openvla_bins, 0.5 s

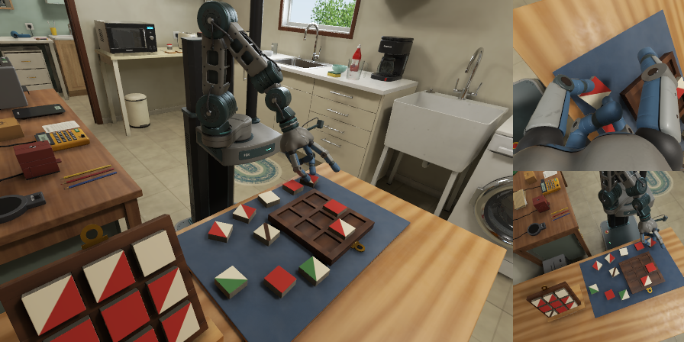R 174 8 899, 41 89 19, -53 40 -74, 27, tips 0 -23 158, 94 0 157, 0 23 159, 23 0 99. Base. Camera 494, 6 -86 -51

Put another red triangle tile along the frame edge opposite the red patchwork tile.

127 111 103 127 132 133 20 128 128 128 128 128 128 128 128 128 128 128 128 128 128 128
